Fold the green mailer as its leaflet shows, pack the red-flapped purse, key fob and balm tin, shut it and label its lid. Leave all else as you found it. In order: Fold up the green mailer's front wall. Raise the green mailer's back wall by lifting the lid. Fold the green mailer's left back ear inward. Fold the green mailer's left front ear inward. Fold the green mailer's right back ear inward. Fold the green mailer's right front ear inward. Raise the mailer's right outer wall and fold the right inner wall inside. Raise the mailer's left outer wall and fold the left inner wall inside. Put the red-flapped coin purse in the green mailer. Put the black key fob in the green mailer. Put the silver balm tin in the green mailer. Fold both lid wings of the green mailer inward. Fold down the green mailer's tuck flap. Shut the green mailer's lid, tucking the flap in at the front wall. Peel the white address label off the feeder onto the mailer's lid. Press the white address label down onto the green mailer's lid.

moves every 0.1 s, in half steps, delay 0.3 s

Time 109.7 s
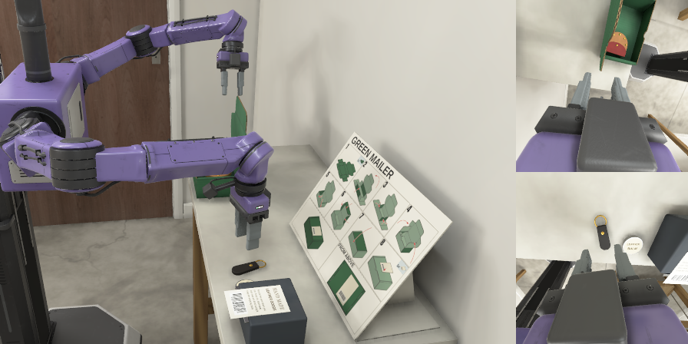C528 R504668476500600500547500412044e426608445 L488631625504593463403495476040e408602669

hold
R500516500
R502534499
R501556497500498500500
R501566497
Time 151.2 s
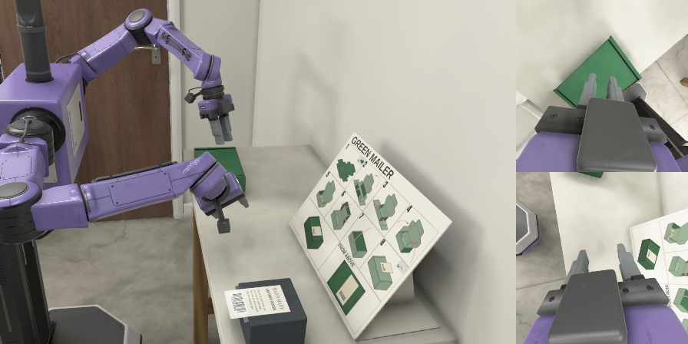C528 R496658489529571564583448520055e400625428 L486651576526594480437501423017e415587648

R494502376511496472500 L501500502500500500497
R492502377509496473500e470496499
R491502375509496473497e480496499 L500500500500500500497
R489502376509496473500e494498500
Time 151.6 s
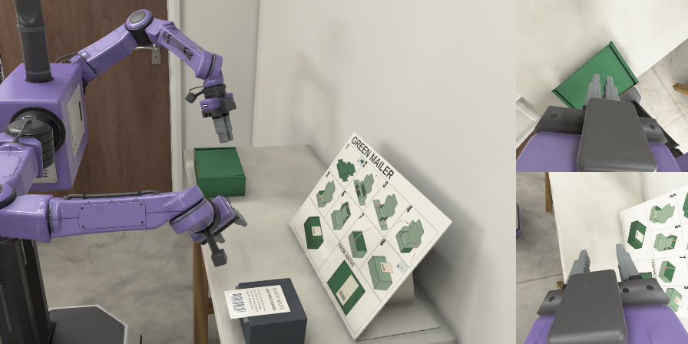C528 R495658467538561570573434518051e391624426 L487651576527594479439500421006e415587648

R489502376511494472500e504502500
R489502376511494472500
R490502378511496472497
R491502379510496475500
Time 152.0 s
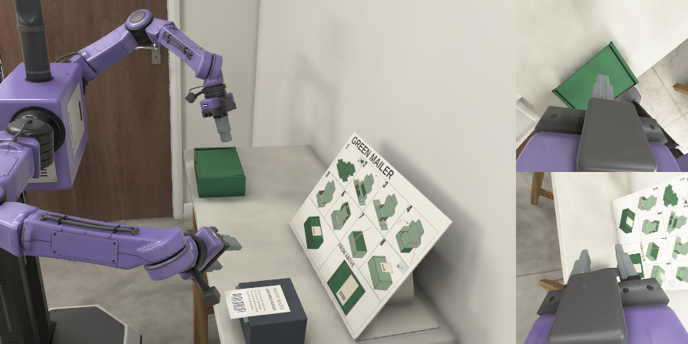C528 R494658445545549574561422515048e388624426 L487651576527594479439500421000e415587648

R490502388510496475500
R492500411507498480500
R495500436505498485500
R497500465
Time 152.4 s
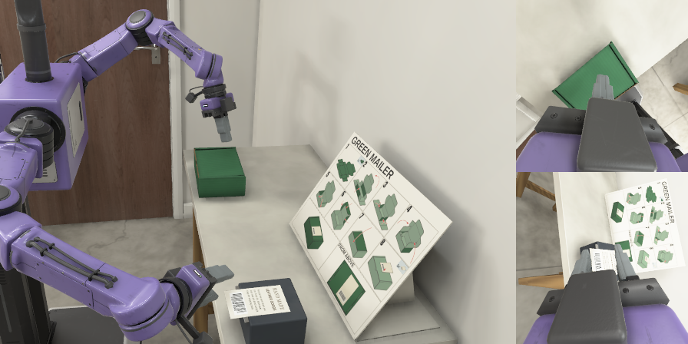C528 R492658423550537579547412511045e396626427 L487651576527594479439500421000e415587648

hold
hold
R500500500
hold
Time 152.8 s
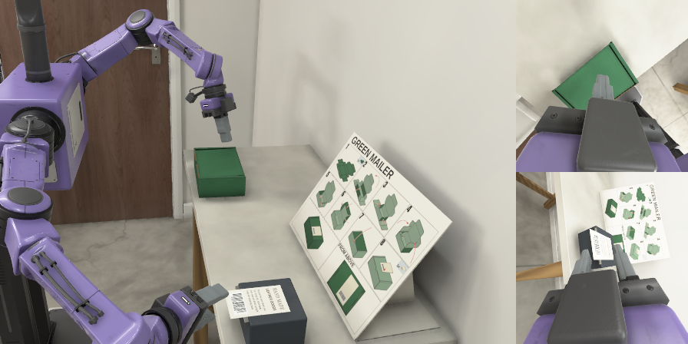C528 R491658415551531580541409509045e405628430 L487651576527594479439500421000e415587648

hold
hold
R507512508
R513526517
R524538529
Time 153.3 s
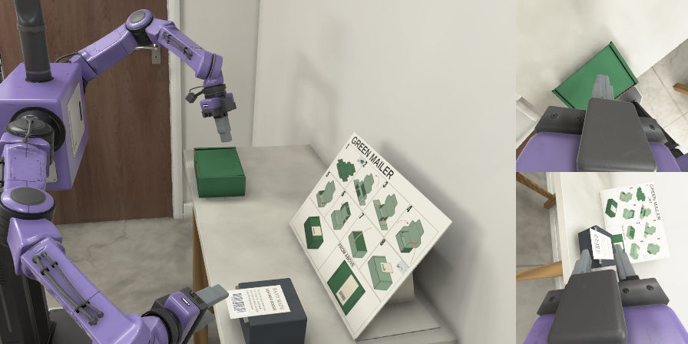C528 R491658415551531580541409509045e405628430 L487651576527594479439500421000e415587648

R529540538
R530530540
R527516537
R521504528
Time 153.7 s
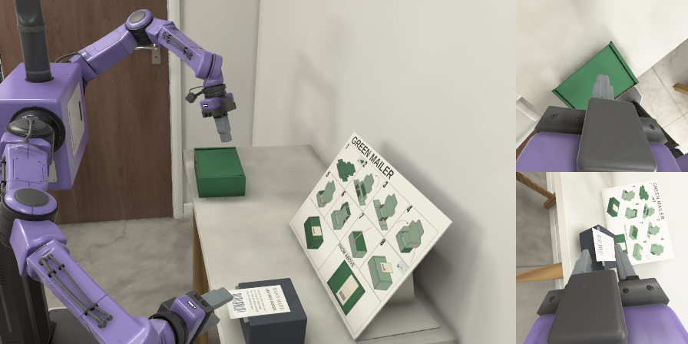C528 R495664419551531580541409509045e406629431 L487651576527594479439500421000e415587648

R517500522
R509500514
hold
hold
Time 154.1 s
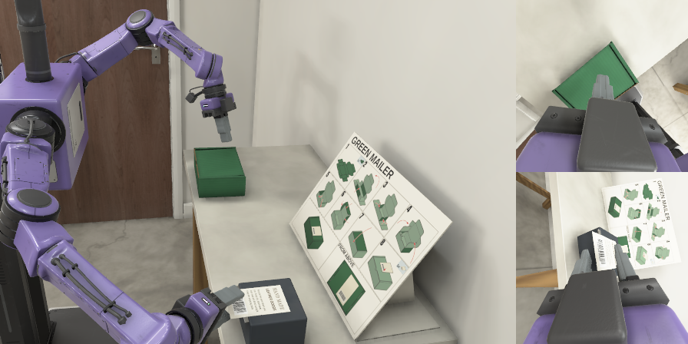C528 R499666425551531580541409509045e406629431 L487651576527594479439500421000e415587648

R500498500500500500494
hold
R500498500500500500494
hold
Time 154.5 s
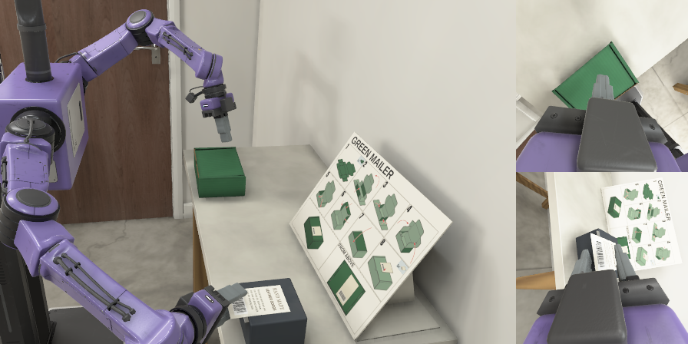C528 R499666425551531580541409509040e406629431 L487651576527594479439500421000e415587648

R500500500500500500494
hold
R498500501500500500494
hold
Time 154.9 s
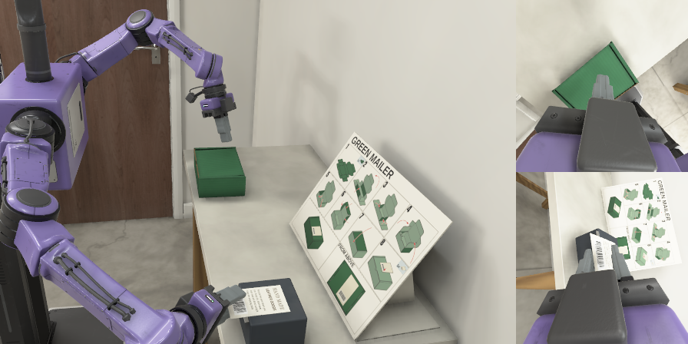C528 R500666425551531580541409509028e406629431 L487651576527594479439500421000e415587648

R500500500500500500494
R500500500
R501500502500500500494
hold
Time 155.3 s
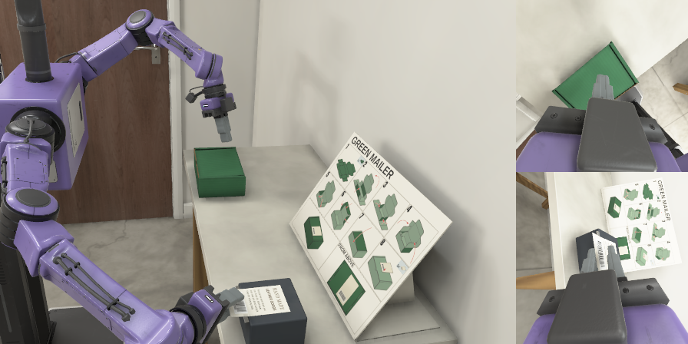C528 R499666425551531580541409509016e406629431 L487651576527594479439500421000e415587648

R503500501500500500497
hold
R503500501500500500497
hold
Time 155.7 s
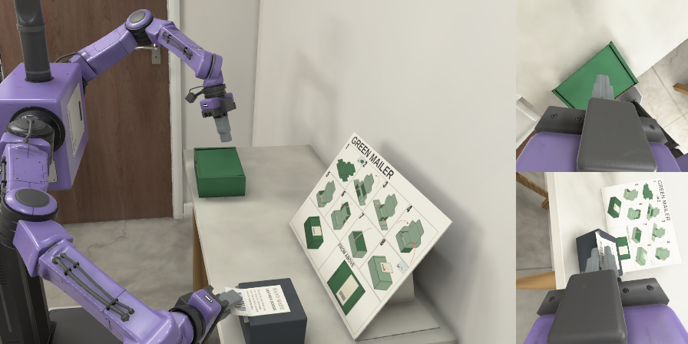C528 R499666425551531580541409509004e406629431 L487651576527594479439500421000e415587648

R503500501
R503490501
R501476502
R500462500
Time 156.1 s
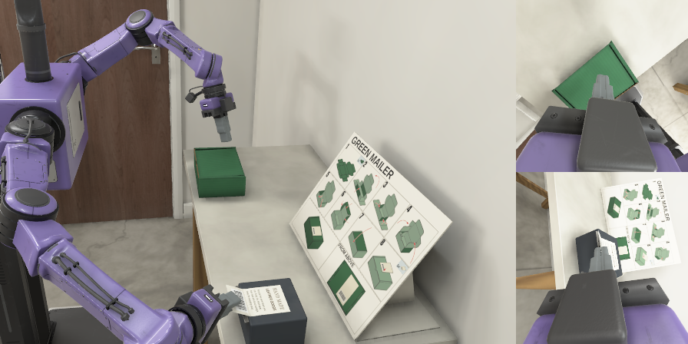C528 R499665425551531580541409509000e406629431 L487651576527594479439500421000e415587648

R499454498
R495446493
R492438490
R492442490
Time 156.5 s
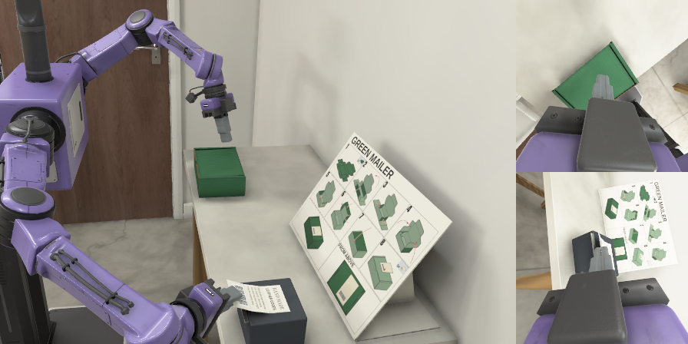C528 R500660425551532580541409509000e404627430 L487651576527594479439500421000e415587648

R493454494
R497472497
R497486499
hold
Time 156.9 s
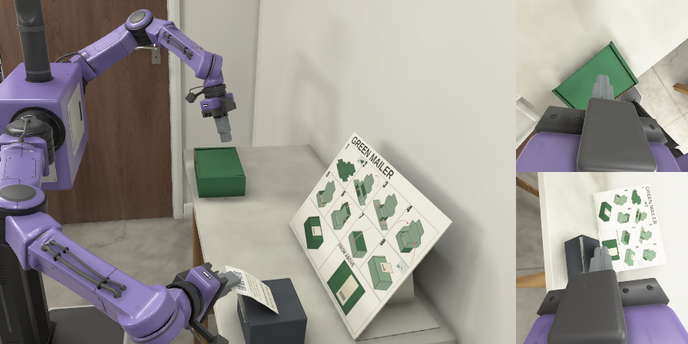C528 R498651424551532580541409509000e402626429 L487651576527594479439500421000e415587648

hold
R500500500
hold
hold
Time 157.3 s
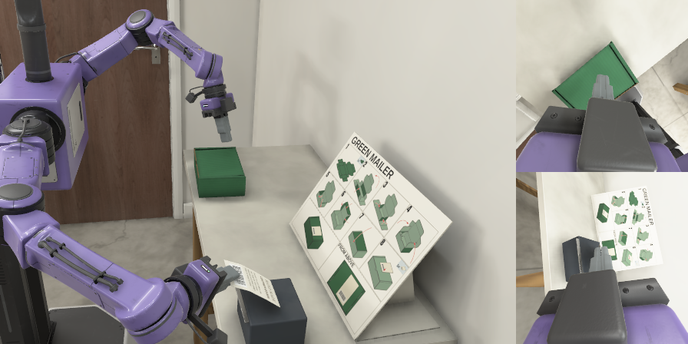C528 R498649423551531580541409509000e402626429 L487651576527594479439500421000e415587648

R501500521
R502500544501500497500
R502502580
R503502604500502496500
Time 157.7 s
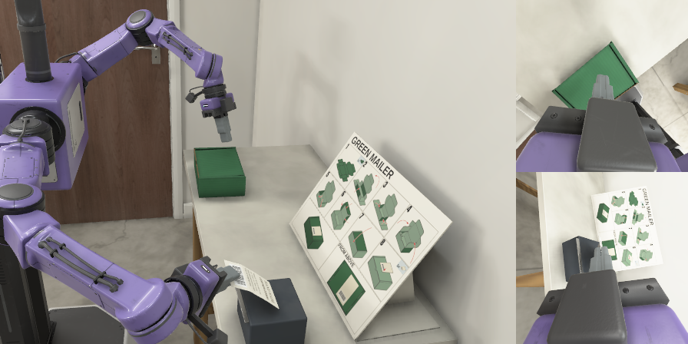C528 R498649424551531580541409509000e402626429 L487651576527594479439500421000e415587648

R503502623500502496500
R504502631500502496500
R504502635500500496500e464494496 Le498500501
R504502635500500496500e475492497
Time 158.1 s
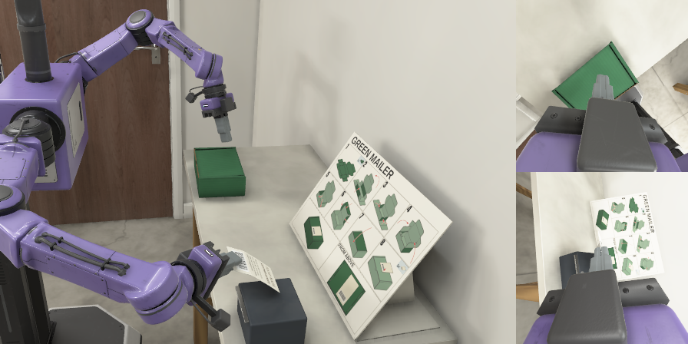C528 R499649440553530580539408508000e392626427 L487651576527594479439500421000e415587648

R503504633500500496500
R501502634502500495500
R499504633502500495500
R495504634500502496500
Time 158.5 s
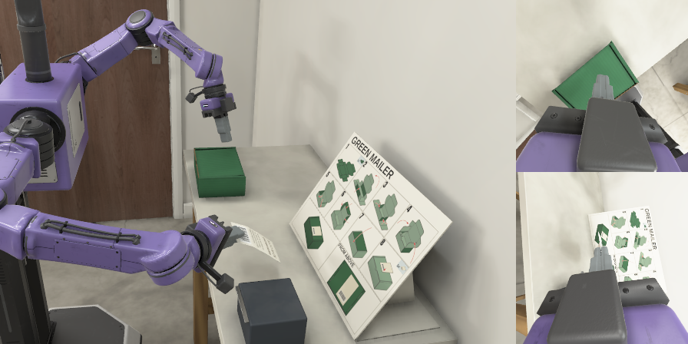C528 R500650464554528579537407508000e387625426 L487651576527594479439500421000e415587648

R493502633500502496500
R488502633500502496500
R484502632502500495500
R479504632502500495500
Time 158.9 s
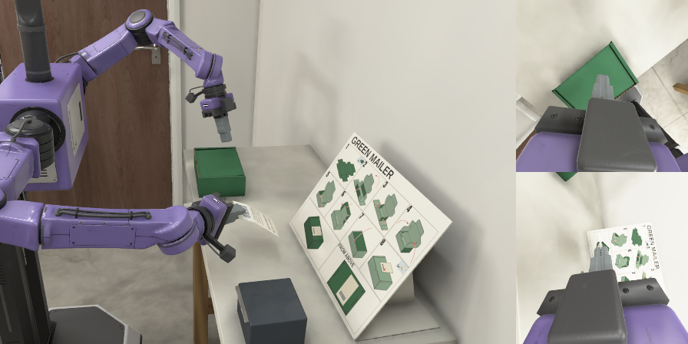C528 R499651487555526579534406507000e388625426 L487651576527594479439500421000e415587648

R477504631500500496500
R473504628500502496500
R476502605
R478500579
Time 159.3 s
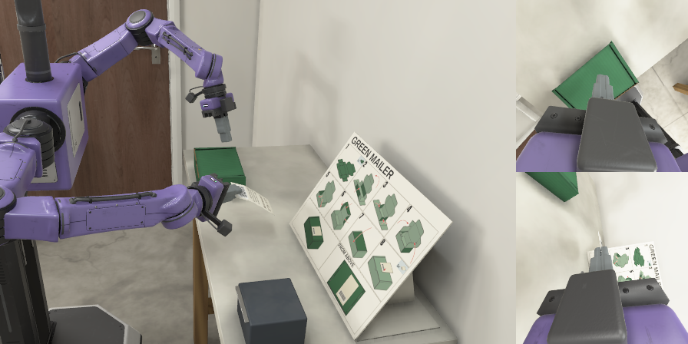C528 R496651510556524579532405506000e392626427 L487651576527594479439500421000e415587648

R482500560501500497500
R484502555
R485502551
R487500544499500498500
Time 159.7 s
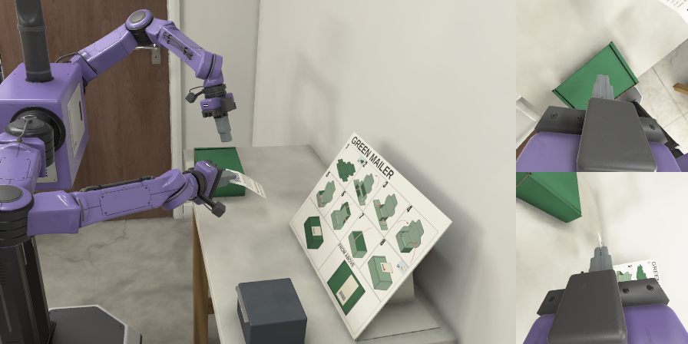C528 R492652526557523579530405506000e399626428 L487651576527594479439500421000e415587648

R487500539
R487500535499502498500e517506506 Le501502502
R487500535499502498500e517514506 Le501506502
R487504533
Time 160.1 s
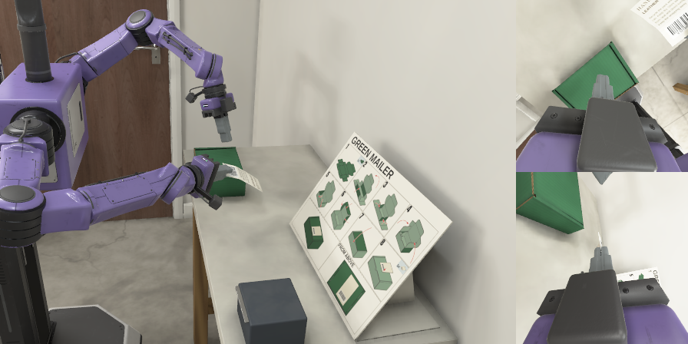C528 R490652534557522579529404506000e403626429 L487651576527594479439500421000e415587648

R489496534
R490496536501504497500
R483498556501502497500
R472502583500502496500
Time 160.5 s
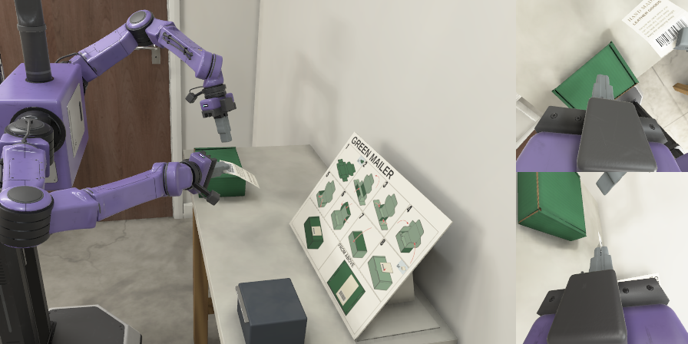C528 R488652540557522579529404506000e406628430 L487651576527594479439500421000e415587648

R463502610502502495500
R456500621502502495500e578576558
R458502621502502495500e578580571
R458504614e571578576
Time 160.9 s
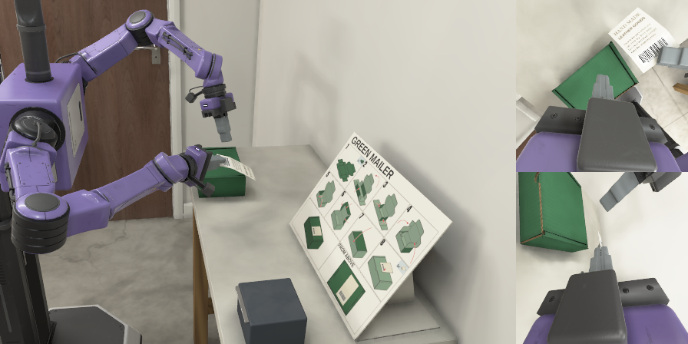C528 R483653553558521579527404506000e414635435 L487651576527594479439500421000e415587648

R466516590501500497500e546580572 L507508502
R474532561501500497500e509594559 L522520507
R482544532e474602540 L535532508
R489544511e457592527 L540534509
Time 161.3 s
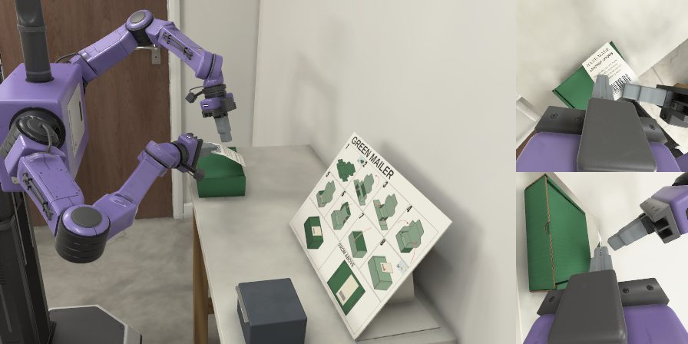C528 R476654573559518579524403505000e426649448 L487651576527594479439500421000e415588648

R492540501e449578519 L532528505
R490536497e450566515
R489532498e450558515
R489528498e454550513
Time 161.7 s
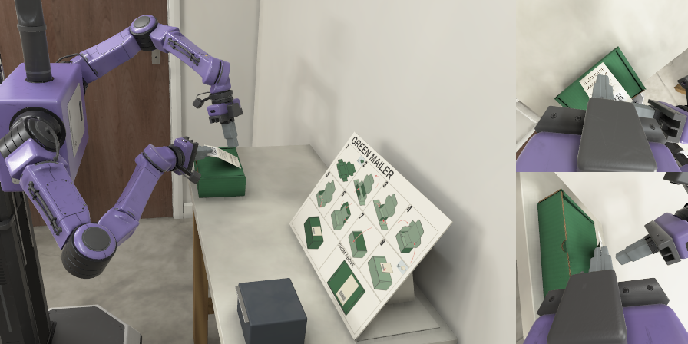C528 R474661577559518579524403504000e421665453 L493656578527594479439500421000e419592647

R491522499e464534512
Re479520508
hold
L501500502
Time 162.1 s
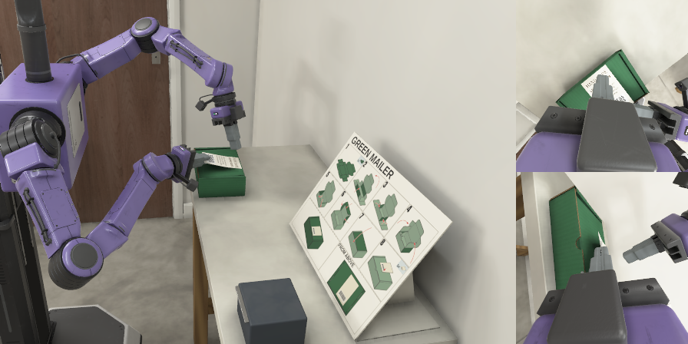C528 R472666577559518579524403504000e413674456 L494657578527594479439500421000e419592646

hold
hold
hold
R497496497
R492494495
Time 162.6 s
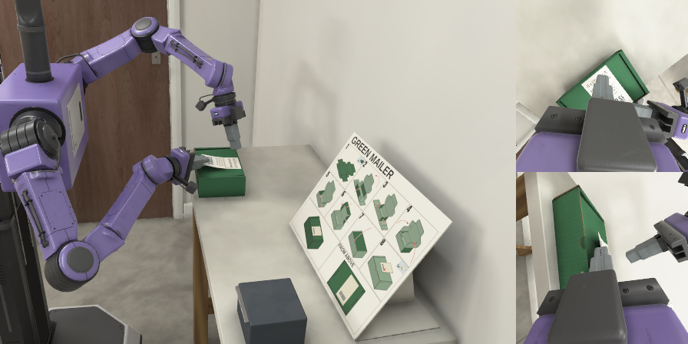C528 R472667577559518579523403504000e412675456 L494657578527594479439500421000e419592646

R491498493
R493504494
hold
hold
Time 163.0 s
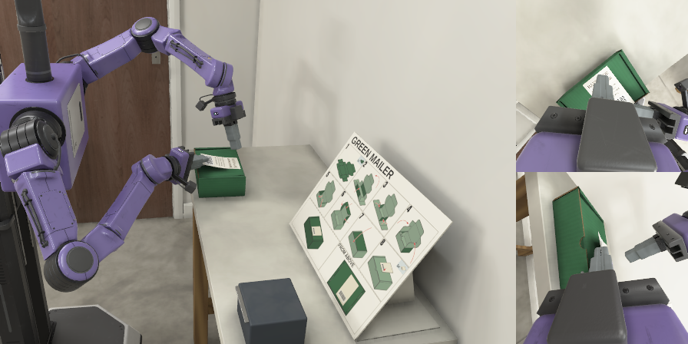C528 R470666576559518579523403504000e411674455 L494657578527594479439500421000e419592646

hold
L499516498
L497534499
L497550499
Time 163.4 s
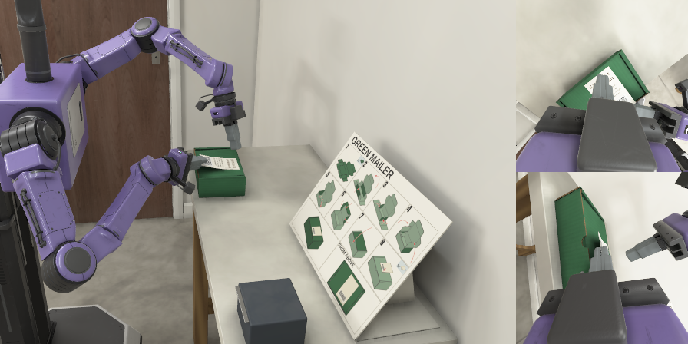C528 R470667576559518579523403504000e411674455 L494657578527594479439500421000e419592646

L498554501
L498548501
L500536500
L500526500
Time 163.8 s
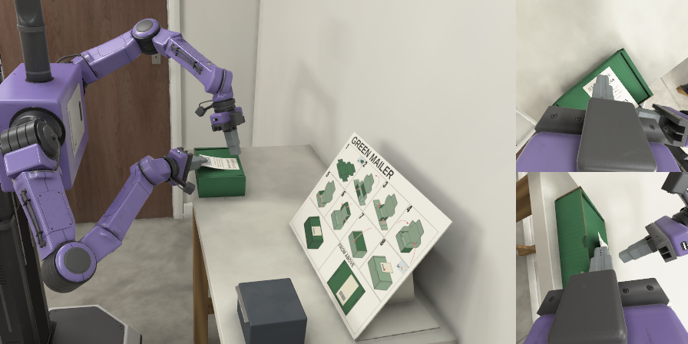C528 R470667575559518579523403504000e411674455 L494664578527594479439500421000e420594646

R497498499500500500510 L500522500
R497494499
R495488498
R488488490 L500510500
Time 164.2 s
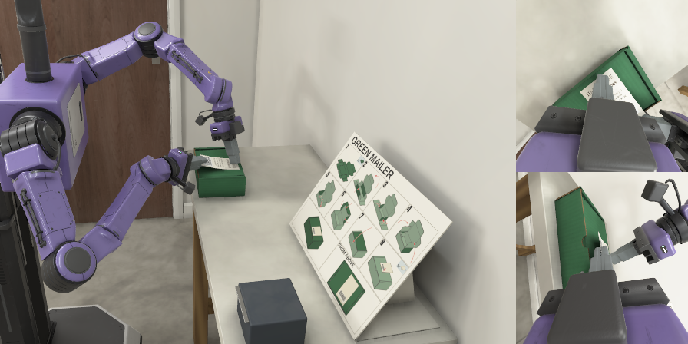C528 R470667575559518579523403504010e411674455 L494669578527594479439500421000e421596646

R483490478500500500503
R479494467498498501500
R478494464497494499504
R483496461492486497500
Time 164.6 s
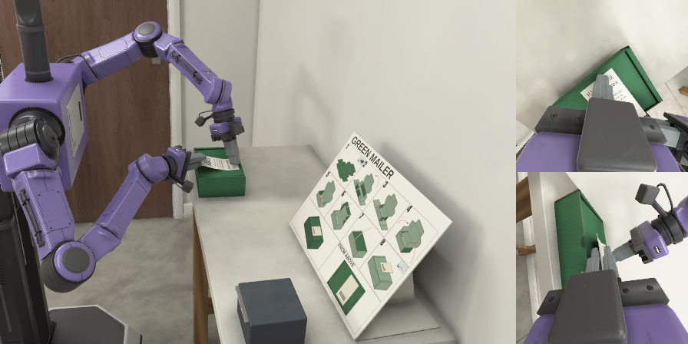C528 R468665574559518579523403504013e410673453 L494669578528594479439500421000e421596646

R488494464488478496506
R494494462483470494500
R497494458483466494505 L498508501
R499494458483468494500 L496498500
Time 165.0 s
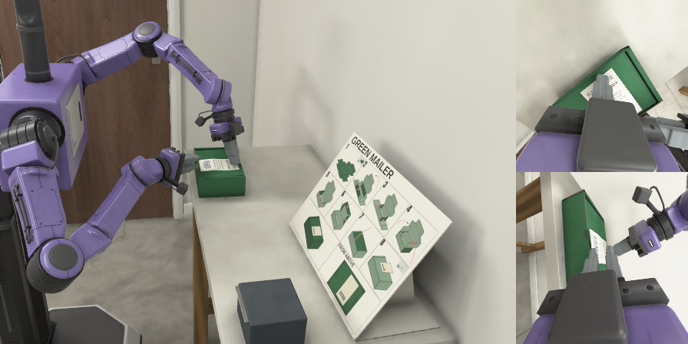C528 R465664567554520582521403510023e409662443 L494669578528594479439500421000e421596646

R500494460485472495500 L491486499
R500492466487476494500 L480480497e491490510
R502494471490482495500 L459480494e485482516
R501494480492486497500 L448494492e483482517
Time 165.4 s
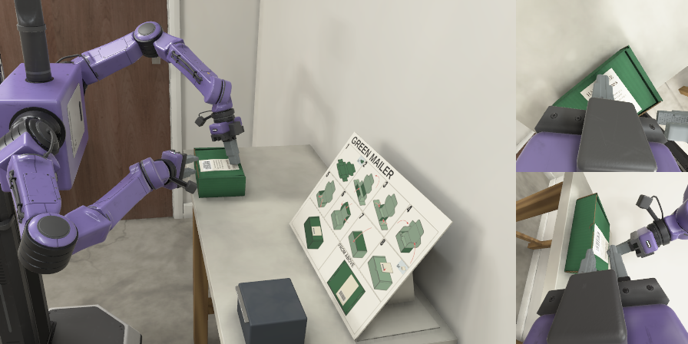C528 R464663560538527588514404524028e411641434 L493669578527594479439500421000e421595646

R498496490 L454508492
L470518494
L486522497
L493522498
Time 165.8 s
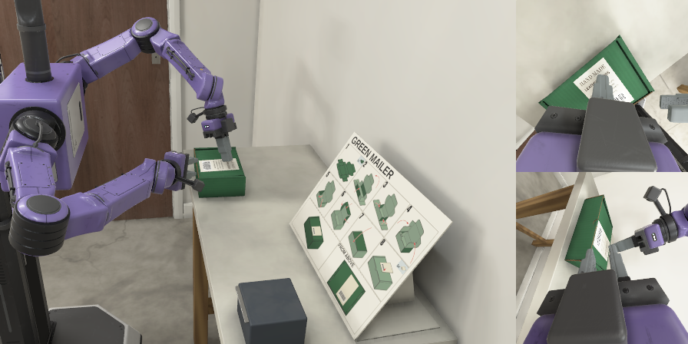C528 R464662556531531590510405529028e410633433 L486667576527594479439500421000e418592649

hold
L496502500
L493486498
L480478497
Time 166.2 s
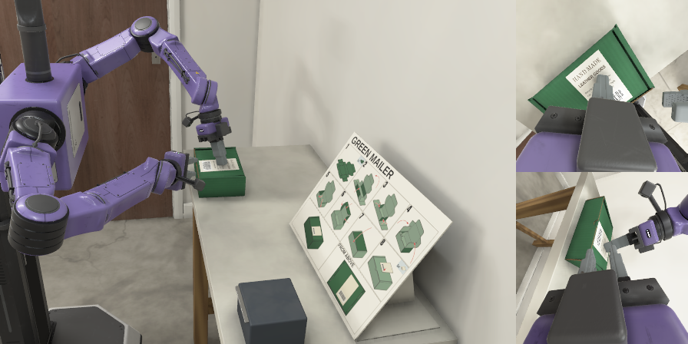C528 R464662556530531590510405530028e410633432 L484670576528594479439500421000e418592649

L459478494
L448492492e483482511
L454508492
L472520493
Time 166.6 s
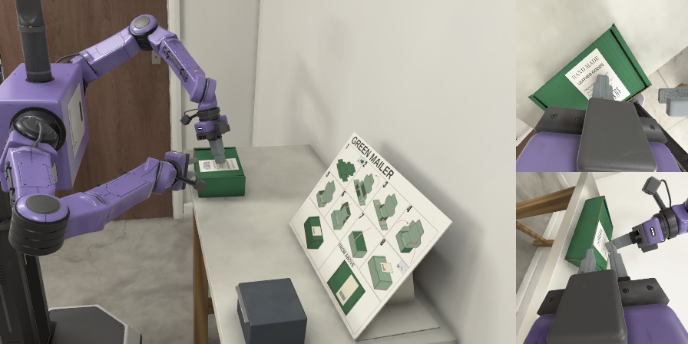C528 R464662556530531590510405530028e410633432 L481667575527594479439500421000e416590649

L487528499
L493524498
L497514499
hold
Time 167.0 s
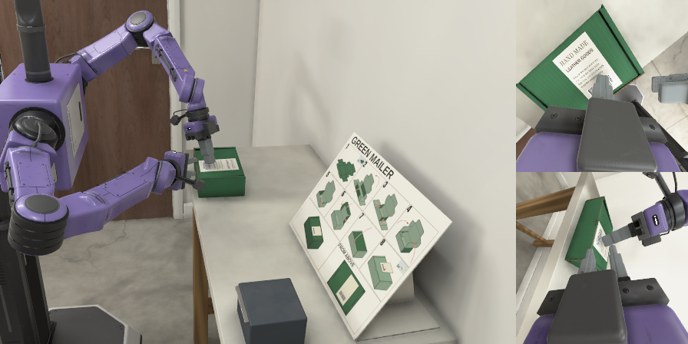C528 R464662556530531590510405530028e410633432 L475670574527594479439500421000e415589650

hold
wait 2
R502500499
hold
hold
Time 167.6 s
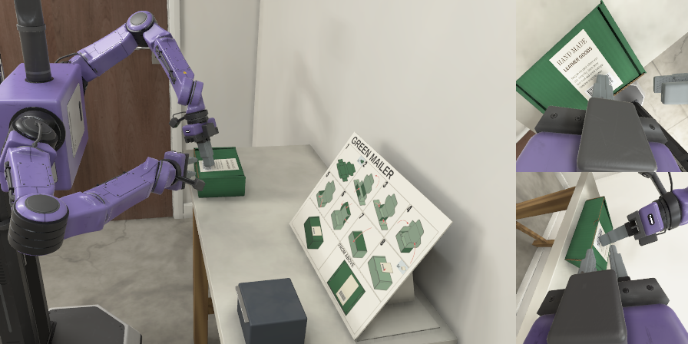C528 R464662556530531590510405530028e410633433 L475670574528594479439501421000e415589650

hold
R506492487496500501507 L498492501
R508484471493500503517 L497474503501500502509
R511470449487500505500 L494452517
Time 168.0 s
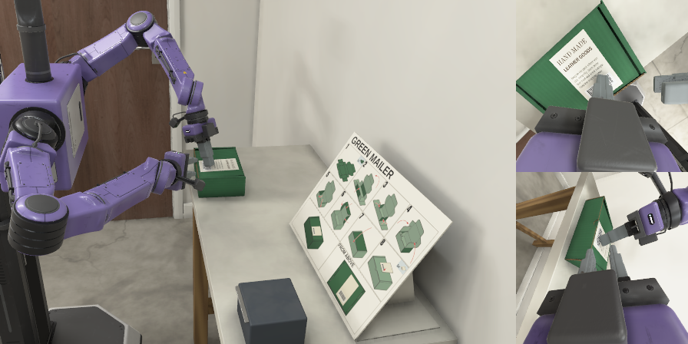C528 R464662556530531590510405530028e410633432 L475670574528594479439501421000e415589650

R509458433483500506510 L486436537500500500515e466486541
R510452424479500506500 L478436566
R510450426479500506505 L470438590500500500516
R511460438481500507500 L467444604
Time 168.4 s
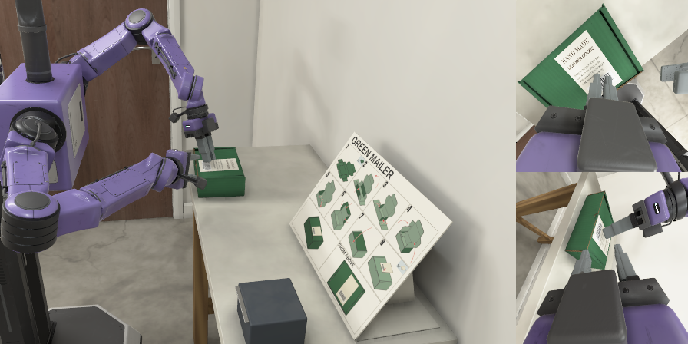C528 R466658548530538588512407536055e404629430 L474664577527594479439500421023e411586653

R510470452487500505500 L466444609500500500515e418510584
R505484473 L467446606
R504492488496500501500 L469450599501500502506
R501498497 L475460580
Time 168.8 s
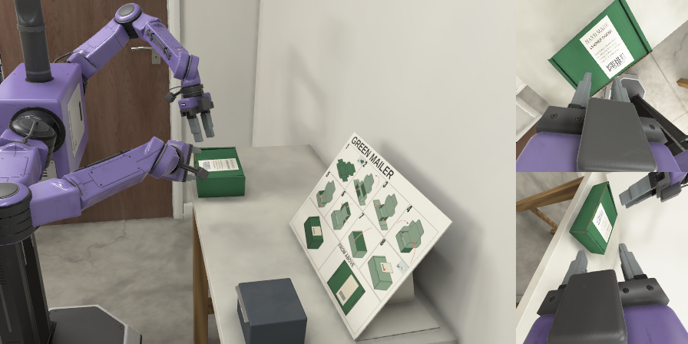C528 R468650537528549583515413546060e397624428 L468653593528594479439500421054e399586667

L481472558501500502500
L489484534
hold
L498496505
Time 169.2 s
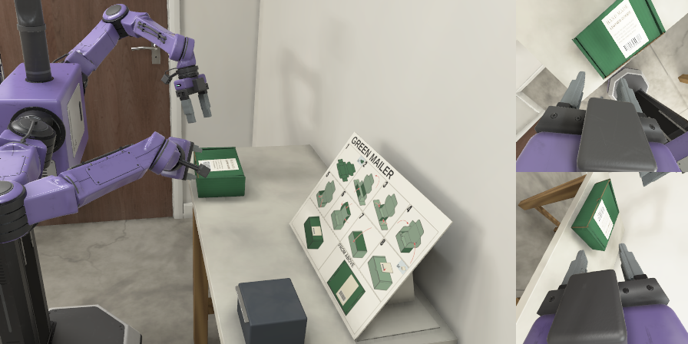C528 R468649535528550582516413547060e397624428 L464645608528594479439500421060e387589677

hold
hold
hold
hold
